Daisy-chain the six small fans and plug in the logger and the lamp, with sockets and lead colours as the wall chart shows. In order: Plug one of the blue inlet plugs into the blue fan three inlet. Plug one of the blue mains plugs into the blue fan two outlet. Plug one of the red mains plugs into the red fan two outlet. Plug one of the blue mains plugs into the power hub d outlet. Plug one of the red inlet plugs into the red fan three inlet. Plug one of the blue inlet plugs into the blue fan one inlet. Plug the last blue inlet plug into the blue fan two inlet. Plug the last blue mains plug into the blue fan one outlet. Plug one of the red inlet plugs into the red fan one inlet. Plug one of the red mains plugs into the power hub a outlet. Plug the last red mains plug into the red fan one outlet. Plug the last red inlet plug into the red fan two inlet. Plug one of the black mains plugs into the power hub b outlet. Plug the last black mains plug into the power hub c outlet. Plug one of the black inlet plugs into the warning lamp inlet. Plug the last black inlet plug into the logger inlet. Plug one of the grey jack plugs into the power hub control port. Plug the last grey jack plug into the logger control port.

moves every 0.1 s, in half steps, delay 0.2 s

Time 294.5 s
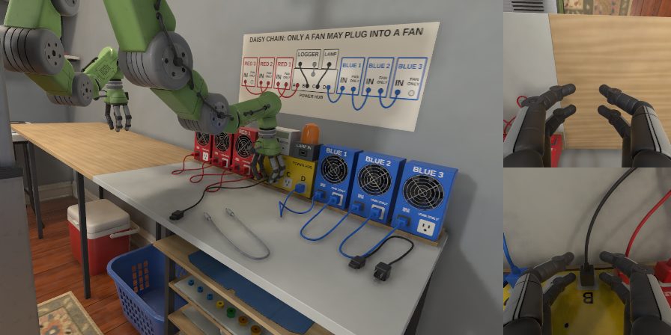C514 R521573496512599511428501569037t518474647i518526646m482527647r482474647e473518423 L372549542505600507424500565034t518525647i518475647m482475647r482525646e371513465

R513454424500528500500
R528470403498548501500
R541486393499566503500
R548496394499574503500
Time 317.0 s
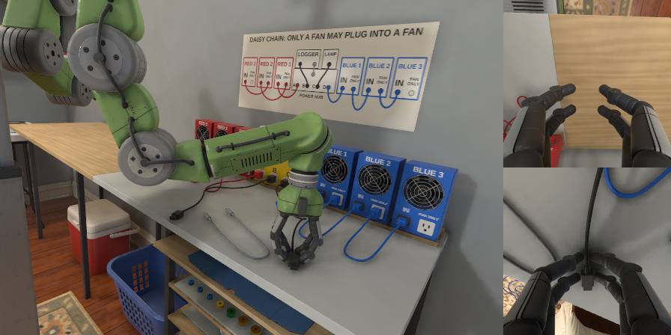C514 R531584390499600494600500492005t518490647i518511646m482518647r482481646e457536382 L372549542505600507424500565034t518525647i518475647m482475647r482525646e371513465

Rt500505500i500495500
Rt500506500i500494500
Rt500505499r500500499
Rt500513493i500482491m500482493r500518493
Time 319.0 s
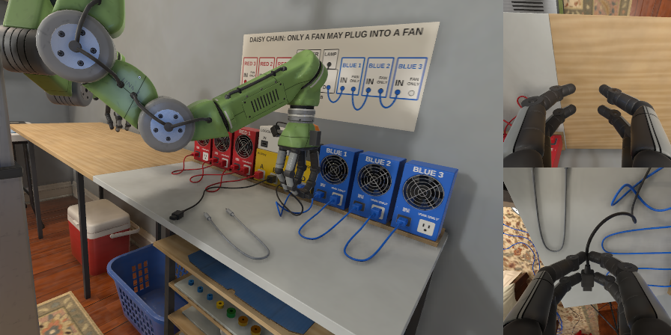C514 R530552414504600495569500573000t518493647i518509647m482516646r482485646e462520388 L372549542505600507424500565034t518525647i518475647m482475647r482525646e371513465

R491480571503428501500
R493480570501428502500
R499480571501428502500
R502480573502428499500
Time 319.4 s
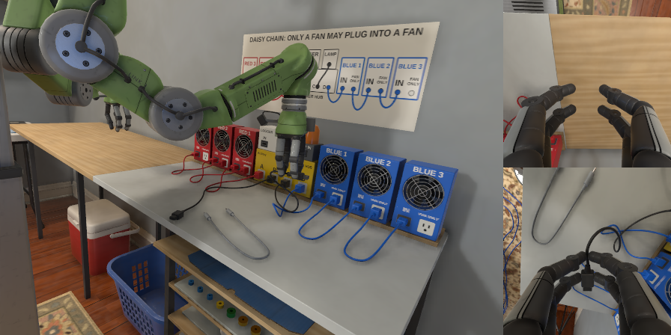C514 R528547429505600498524500597000t518493647i518509647m482516646r482485646e465515392 L372548542505600507424500565034t518525647i518475647m482475647r482525646e371513465

R505484577502430499500
R505488581501430502500
R508494586501430502500
R509502593503428501500
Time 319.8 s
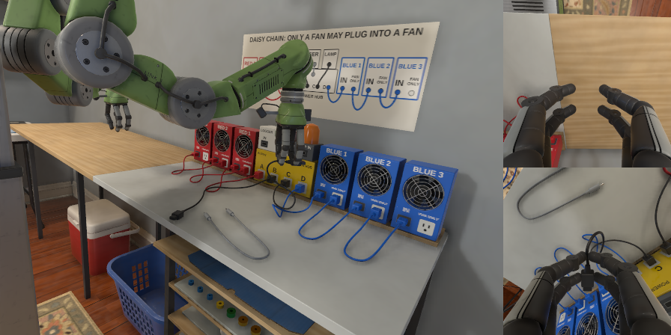C514 R529543445504600501473500596000t518493647i518509647m482516646r482485646e470510400 L372548542505600507424500565034t518525647i518475647m482475647r482525646e371513465

R515508594502434499500
R520510591502444499500
R525510576502458499500
R527508556502474499500
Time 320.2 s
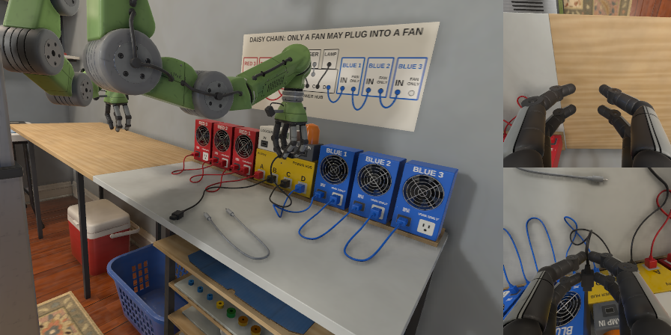C514 R532544464503600502433500574000t518493647i518509647m482516646r482485646e478506411 L372548542505600507424500565034t518525647i518475647m482475647r482525646e371513465

R523506538502488499500
R519506524
R514506512
R509504504
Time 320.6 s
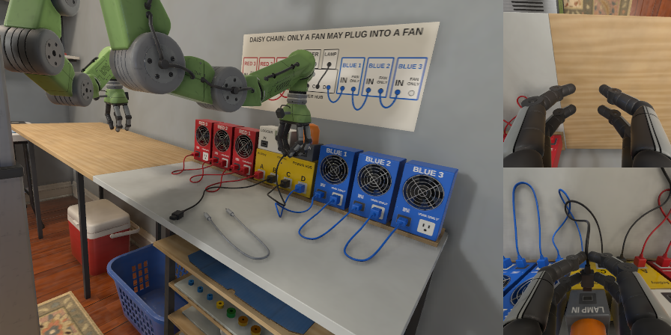C514 R537545474502600502424500565000t518493647i518509647m482516646r482485646e483503419 L372549542505600507424500565034t518525647i518475647m482475647r482525646e371513465

hold
hold
R499502498
hold
hold
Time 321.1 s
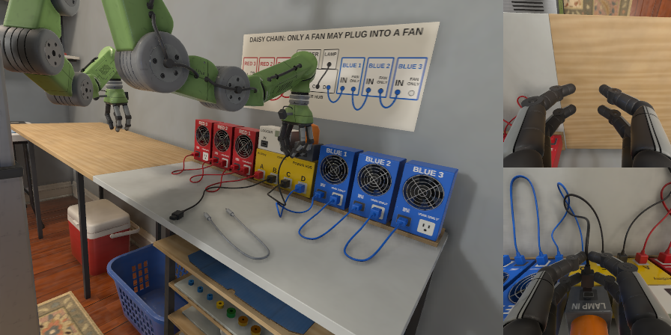C514 R538546475503600503424500565000t518493647i518509647m482516646r482485646e484503419 L372549542505600507424500565034t518525647i518475647m482475647r482525646e371513465

R501502502503496498500
R506504506502494496500
R510504508
R511500510
R508500509502500499500
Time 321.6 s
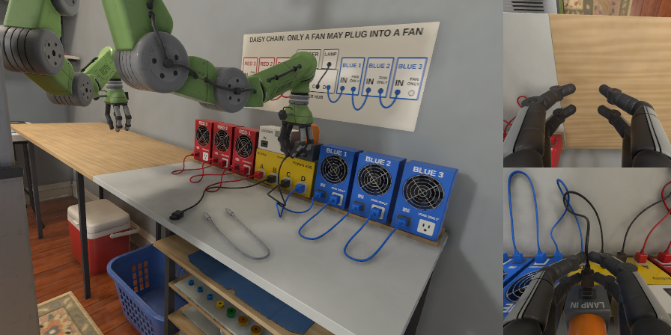C514 R539546476504600504423501563000t518493647i518509647m482516646r482485646e484503420 L372548542505600507424500565034t518525647i518475647m482475647r482525646e371513465

R506502506
R505500504
R505500504
hold
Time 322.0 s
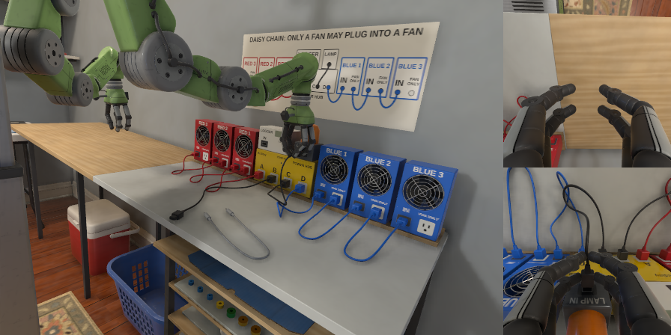C514 R541546478504600504422501563000t518493647i518509647m482516646r482485646e486503421 L372549542505600507424500565034t518525647i518475647m482475647r482525646e371513465

hold
hold
hold
R504500502
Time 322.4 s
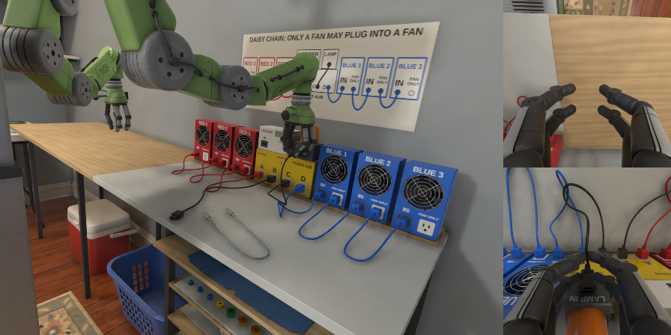C514 R541546478504600504423500563000t518493647i518509647m482516646r482485646e486502421 L372548542505600507424500565034t518525647i518475647m482475647r482525646e371513465

R507500508
R511500510
R512500512
R513500513
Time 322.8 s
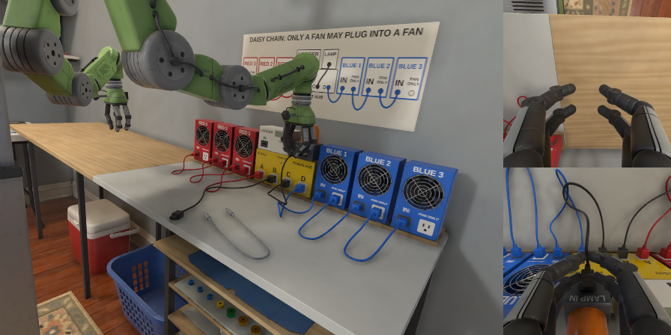C514 R541546479504600504423500563000t518493647i518509647m482516646r482485646e487502422 L371548542506600507424500565034t518525647i518475647m482475647r482525646e371513465

R513502513
R512500512
hold
hold
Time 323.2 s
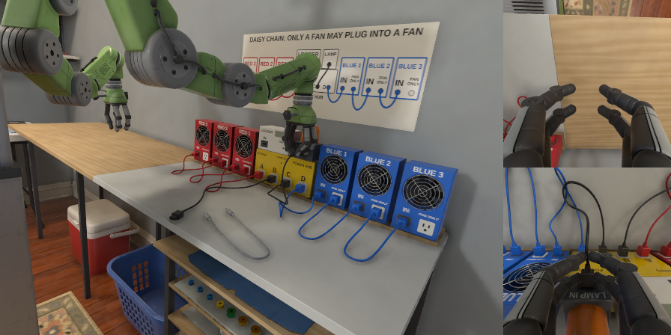C514 R542546480504600504423500563000t518493647i518509647m482516646r482485646e488501424 L371548541506600507424500566034t518525647i518475647m482475647r482525646e371513465

hold
R505502504
R502502499
R498502497
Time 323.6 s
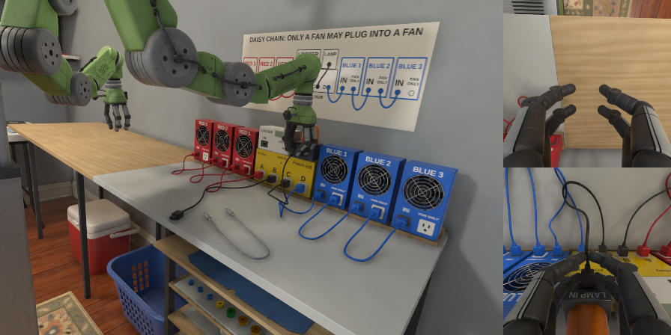C514 R542546480504600504423500563000t518493647i518509647m482516646r482485646e488501423 L371548541506600507424500566034t518525647i518475647m482475647r482525646e371513465

R497502495
hold
hold
Rt500531480i500459471m500459475r500540476 L504502488500504500500
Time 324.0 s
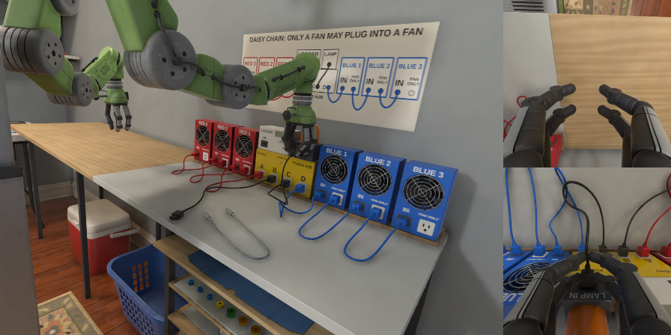C514 R542546479504600504423501563000t518493647i518509647m482516646r482485646e487502422 L372549542505600507424500565034t518525647i518475647m482475647r482525646e371513465

R499502498t500521487i500470481m500469483r500530484 L515504479500510500500
R500502500t500499496i500495495m500490495r500509496 L533508470500524500500
Rt500484499i500514499m500507500r500493500 L552512471500538500500
Rt500482500i500518500m500510500r500490501 L576516479500554500500
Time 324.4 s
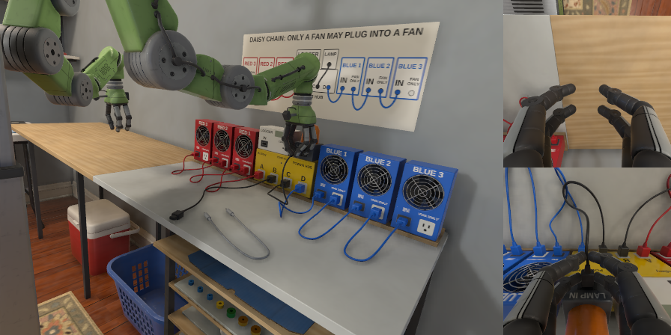C514 R542546479504600504423501563000t518493647i518509647m482516646r482484646e487502422 L374549539506600507428500569034t518525647i518475647m482475647r482525646e372514462

Rt500483501i500520501m500511500r500490501 L597518490500568500500
Rt500493501i500510501m500507501 L611518486500574500500
Rt500499500i500502500m500502500r500498500 L617516473499576498500
Rm500499500 L617514457499574498500
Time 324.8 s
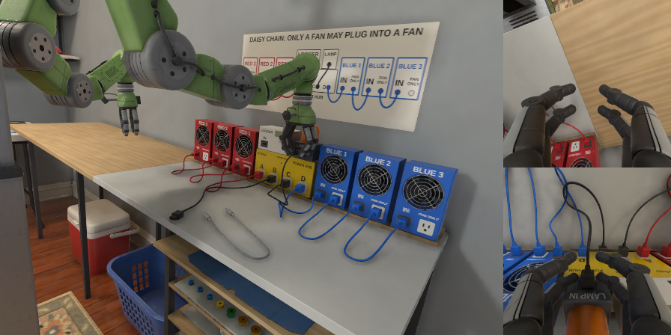C514 R542546479504600504423501563035t519474646i518526646m482525646r482475646e487502422 L391552536507600504461499592034t518525647i518475647m482475647r482525646e375514461

R498498497i500498500m500498500r500501500 L613512448500570500500
R495490491t500501500 L610514438500566500500
R491478485 L606514431499564498500
R487460471 L600512423499562498500
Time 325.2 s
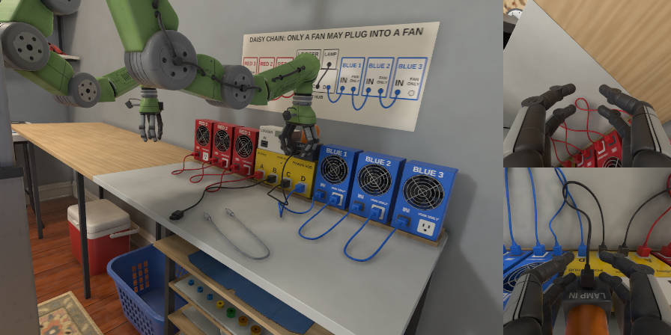C514 R542546479504600504423501563035t519474646i518526646m482526646r482474646e487502422 L415554527507600499512500599034t518525647i518475647m482475647r482525646e379513460

R485450453 L595512414499558498500
R488456423 L588512407499556498500
R494474398 L581512399499556498500
R500490385 L574510394499556498500
